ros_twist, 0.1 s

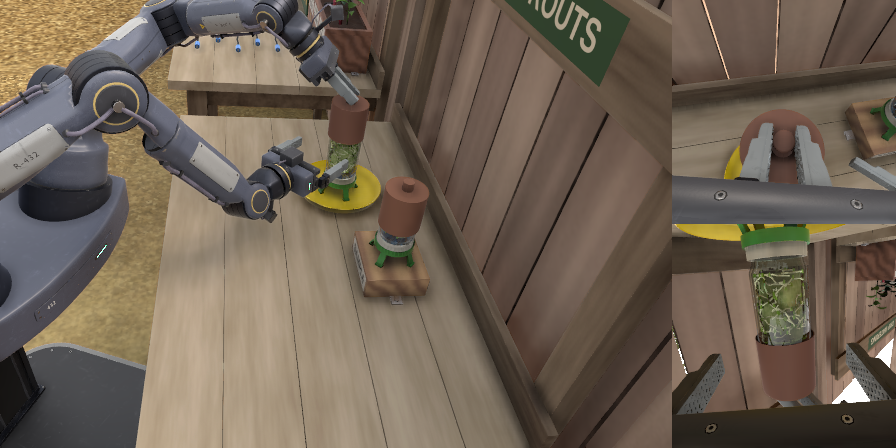R 489 385 144, 36 93 -2, -93 36 0, 110. L 523 474 246, 74 10 -66, 14 -99 1, 19. Camera 694 -566 764, -12 76 -63, 96 25 12

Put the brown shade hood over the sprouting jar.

right_twist: {linear: {x: 0.000, y: 0.000, z: 0.000}, angular: {x: 0.00, y: 0.00, z: 0.00}}
right_gripper: {position: 0.110}
left_twist: {linear: {x: 0.000, y: -0.002, z: -0.122}, angular: {x: 0.00, y: 0.00, z: 0.00}}
left_gripper: {position: 0.000}
